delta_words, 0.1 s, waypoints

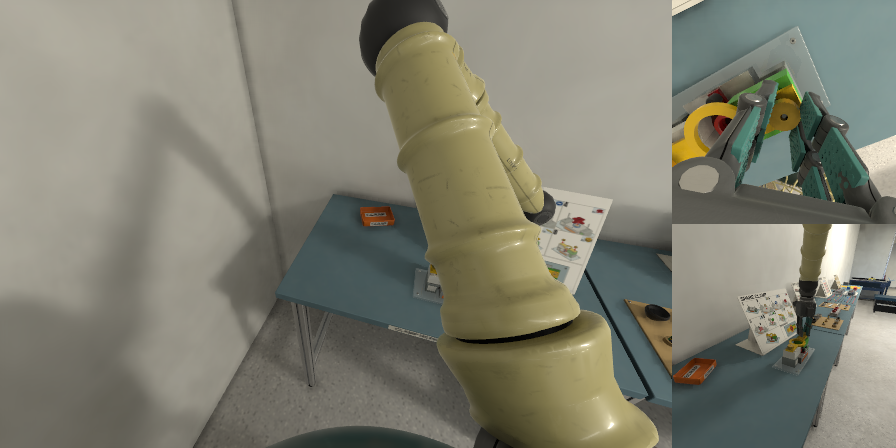R 444 585 496, 0 100 0, 48 0 -88, 24. Base. Camera 697, 0 63 78, 100 0 0

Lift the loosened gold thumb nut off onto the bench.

R up 4 away 2 ccw 28 close 4 B500500500
